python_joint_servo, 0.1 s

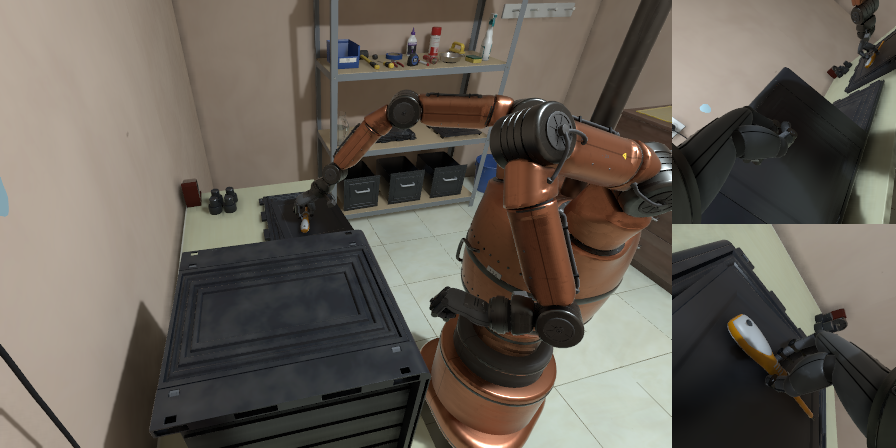R joints 26 74 -14 61 14 -3 -33, 599 -455 43, -3 -14 -99, 97 -25 1, 16, tips 13 24 105, 20 52 106, 5 53 106, -9 36 47. L joints -14 67 -59 123 125 100 -163, 462 201 221, 44 -36 -82, -63 53 -57, 0, tips 29 -54 86, 17 -36 53, 5 -33 54, -8 -31 49. Torso joints 288. Camera 776 612 788, -21 -78 -59, -97 26 1
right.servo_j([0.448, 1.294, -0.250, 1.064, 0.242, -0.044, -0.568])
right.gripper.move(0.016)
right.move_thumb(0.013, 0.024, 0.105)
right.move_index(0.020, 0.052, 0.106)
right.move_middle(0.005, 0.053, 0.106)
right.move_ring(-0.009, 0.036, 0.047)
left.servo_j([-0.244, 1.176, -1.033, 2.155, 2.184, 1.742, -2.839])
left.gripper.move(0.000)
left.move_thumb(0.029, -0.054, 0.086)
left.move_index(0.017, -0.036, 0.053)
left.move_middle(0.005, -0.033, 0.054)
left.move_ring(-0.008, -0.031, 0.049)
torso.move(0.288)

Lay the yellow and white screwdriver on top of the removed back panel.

right.servo_j([0.420, 1.235, -0.270, 1.130, 0.252, -0.045, -0.557])
right.gripper.move(0.020)
right.move_thumb(0.013, 0.021, 0.105)
right.move_index(0.019, 0.055, 0.106)
right.move_middle(0.005, 0.056, 0.106)
right.move_ring(-0.009, 0.036, 0.048)
left.servo_j([-0.244, 1.176, -1.033, 2.156, 2.183, 1.743, -2.839])
left.move_thumb(0.029, -0.055, 0.086)
left.move_ring(-0.008, -0.032, 0.050)
